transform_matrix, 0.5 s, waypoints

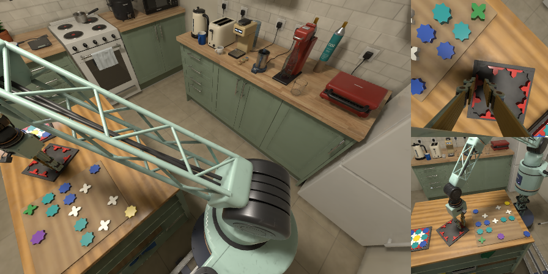R 846 485 40, 1 2 -100, 83 56 1, 27. Base. Camera 33 160 821, 43 -40 -81, -68 -73 0
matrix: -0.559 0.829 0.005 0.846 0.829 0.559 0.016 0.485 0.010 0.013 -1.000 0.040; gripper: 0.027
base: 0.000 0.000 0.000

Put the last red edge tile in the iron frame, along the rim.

matrix: -0.559 0.829 0.005 0.846 0.829 0.559 0.016 0.485 0.010 0.013 -1.000 0.045; gripper: 0.042
